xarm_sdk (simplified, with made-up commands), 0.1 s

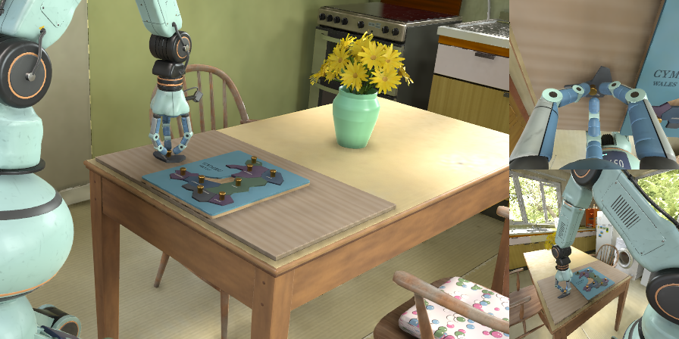R 413 26 41, 1 0 -100, -60 -80 0, 17, tips 0 -16 147, 15 9 146, -15 9 146. Base. Camera -706 -1003 598, 76 53 -37, 59 -81 6
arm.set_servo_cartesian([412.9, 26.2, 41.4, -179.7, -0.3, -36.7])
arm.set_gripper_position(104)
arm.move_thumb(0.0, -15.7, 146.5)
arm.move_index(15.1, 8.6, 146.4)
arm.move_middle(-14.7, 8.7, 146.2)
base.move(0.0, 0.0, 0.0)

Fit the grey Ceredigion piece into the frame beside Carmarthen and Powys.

arm.set_servo_cartesian([412.9, 26.2, 34.4, -179.7, -0.3, -36.7])
arm.set_gripper_position(69)
arm.move_thumb(0.0, -11.7, 144.5)
arm.move_index(9.1, 5.6, 143.4)
arm.move_middle(-9.7, 5.7, 143.2)
base.move(-0.1, 0.2, 0.0)
